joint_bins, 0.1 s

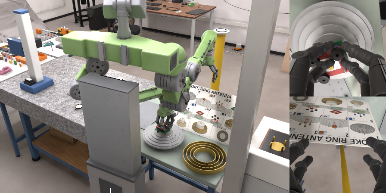R joints 2 25 87 1 119 149 27, 590 -214 344, 0 0 -100, 0 100 0, 100, tips 18 -58 146, 18 58 147, -18 58 147, -18 -58 147. L joints -53 -38 86 54 46 -128 70, 293 -82 126, 0 0 -100, -88 47 0, 11, tips 19 13 146, 18 -13 147, -18 -13 147, -18 14 147. Torso joints 841. Base. Camera -971 -641 1139, 76 41 -50, 47 -88 -2

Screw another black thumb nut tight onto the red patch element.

128 129 128 127 127 129 128 203 128 128 128 128 128 128 128 128 128 128 128 128 129 129 129 128 130 125 173 22 128 128 128 128 128 128 128 128 128 128 128 128 127 128 128 128
